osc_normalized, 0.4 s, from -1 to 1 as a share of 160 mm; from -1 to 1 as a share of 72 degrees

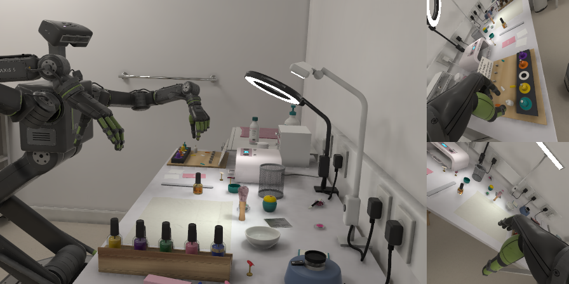R 343 -477 203, 0 0 -100, 100 0 0, 96, tips 15 -12 123, 21 106 124, 4 106 125, -13 107 122, -28 104 102. L 503 285 81, 0 1 -100, -51 86 0, 14, tips 15 -27 124, 15 -67 125, 6 -43 74, -10 -40 66, -21 -39 60. Base. Camera 741 -1560 455, -9 97 -21, 100 9 3

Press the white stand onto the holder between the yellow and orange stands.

[0.000, 0.000, 0.000, 0.000, 0.000, 0.000, -1.00, 0.000, 0.000, 0.000, 0.000, 0.000, 0.000, 0.000, 0.000, 0.000, 0.000, 0.000, 0.000, 0.000, 0.000, 0.000, 0.000, 0.004, -0.008, 0.000, 0.000, 0.000, 0.71, 0.000, 0.000, 0.000, 0.000, 0.000, 0.000, 0.000, 0.000, 0.000, 0.000, 0.000, 0.000, 0.000, 0.000, 0.000, 0.000, 0.000, 0.000]
